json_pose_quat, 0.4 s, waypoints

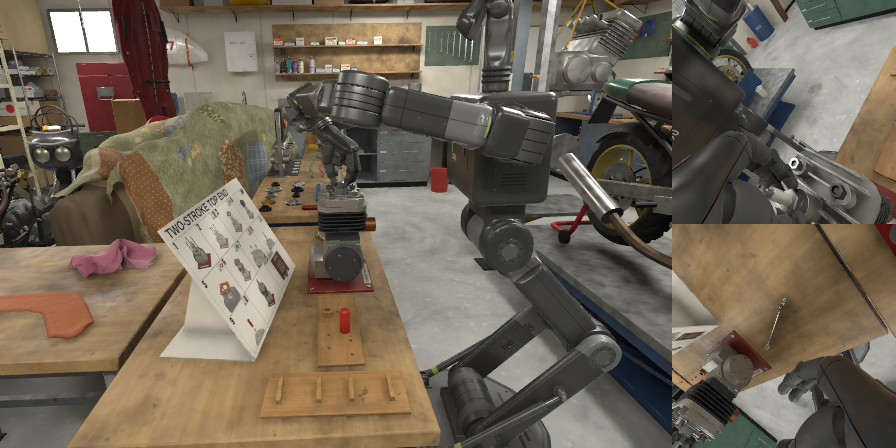R 411 -304 262, -26 97 0, 2 1 -100, 66, tips 15 6 124, 24 87 125, 6 88 126, -10 40 66, -21 39 59. L 380 35 267, -2 0 -100, 90 -43 -1, 17, tips 16 -28 125, 24 -62 126, 6 -59 125, -10 -43 56, -22 -42 50. Base. Camera 364 1035 499, 3 -94 -33, -100 -3 -2
{"right": {"position": [0.411, -0.304, 0.262], "rotation": [0.702, -0.700, -0.100, 0.086], "gripper": 0.066, "thumb": [0.015, 0.006, 0.124], "index": [0.024, 0.087, 0.125], "middle": [0.006, 0.088, 0.126], "ring": [-0.010, 0.040, 0.066], "little": [-0.021, 0.039, 0.059]}, "left": {"position": [0.380, 0.035, 0.267], "rotation": [0.003, -0.846, -0.534, 0.008], "gripper": 0.017, "thumb": [0.016, -0.028, 0.125], "index": [0.024, -0.062, 0.126], "middle": [0.006, -0.059, 0.125], "ring": [-0.010, -0.043, 0.056], "little": [-0.022, -0.042, 0.050]}, "base": [0.000, 0.000, 0.000]}

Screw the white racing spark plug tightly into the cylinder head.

{"right": {"rotation": [0.702, -0.700, -0.101, 0.085], "thumb": [0.014, 0.006, 0.125], "middle": [0.006, 0.088, 0.125], "ring": [-0.010, 0.040, 0.065]}, "left": {"position": [0.381, 0.037, 0.267], "rotation": [0.004, -0.844, -0.536, 0.001], "gripper": 0.031, "thumb": [0.016, -0.023, 0.125], "index": [0.024, -0.068, 0.126], "middle": [0.006, -0.071, 0.125], "ring": [-0.010, -0.041, 0.060], "little": [-0.022, -0.041, 0.053]}}
